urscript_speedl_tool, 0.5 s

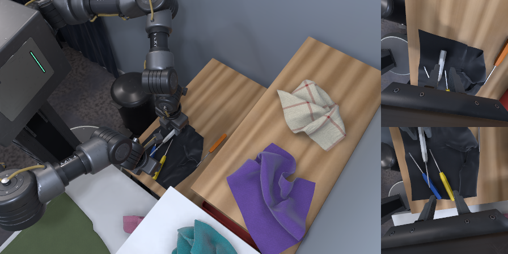R -158 977 377, 16 96 22, 82 -1 -57, 42. L -86 992 517, 0 100 0, 75 -1 -66, 24. Base. Camera 1842, -2 88 47, 100 3 0

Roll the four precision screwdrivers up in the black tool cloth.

speedl(in_tool([0.018, 0.019, 0.020, -0.01, -0.17, 0.27]), a=5) # right
rq_move(134) # right
speedl(in_tool([0.080, 0.095, -0.012, -0.13, 0.01, -0.04]), a=5) # left
rq_move(199) # left
set_base([0.000, 0.000, 0.000])
